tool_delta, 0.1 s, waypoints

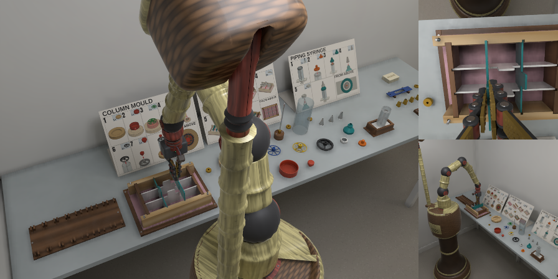R -126 1169 1018, 0 100 0, -91 0 -42, 3. Base. Camera 1317, 0 69 72, 100 0 0

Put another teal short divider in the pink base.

R500500504500500501497 B500500500
